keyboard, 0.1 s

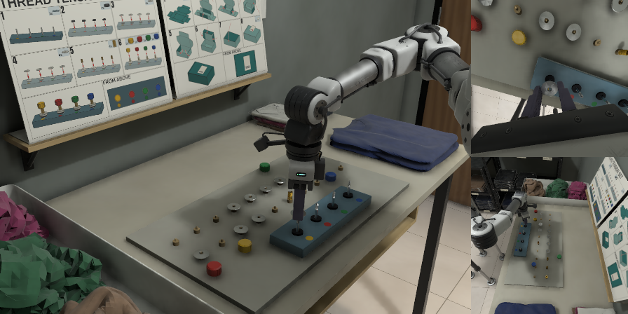R 132 501 873, -1 100 0, 15 0 99, 31. Base. Camera 597, 0 40 92, 100 0 0

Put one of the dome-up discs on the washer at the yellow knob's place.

> f2 x6
